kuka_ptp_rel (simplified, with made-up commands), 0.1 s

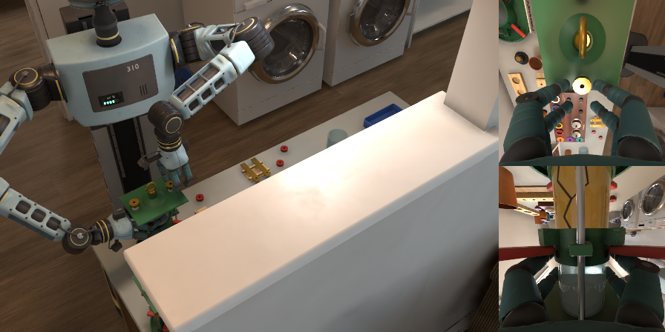R joints 80 49 -116 95 2 48 -33, 415 -36 155, -15 97 -21, -99 -15 0, 68, tips 19 -42 131, 19 43 131, -19 38 131, -19 -38 131. L joints 121 23 -114 108 -65 72 -95, 402 40 244, 0 0 -100, -99 -16 0, 32, tips 18 23 131, 19 -25 131, -19 -21 130, -19 21 130. Torso joints 711. Base. Camera 1429 -202 1343, -64 29 -71, 42 91 -2

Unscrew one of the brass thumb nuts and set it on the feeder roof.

R: PTP_REL {A1 0.09, A2 0.05, A3 -0.01, A4 0.10, A5 -0.01, A6 -0.03, A7 0.07}
R: GRIP(53.3)
L: PTP_REL {A1 -1.36, A2 -0.10, A3 1.28, A4 -1.13, A5 -0.81, A6 1.20, A7 -12.61}
L: GRIP(32.3)
L: SET_middle({middle_x 0.0, middle_y -0.9, middle_z 0.7})
L: SET_ring({ring_x 0.0, ring_y 1.0, ring_z 0.6})
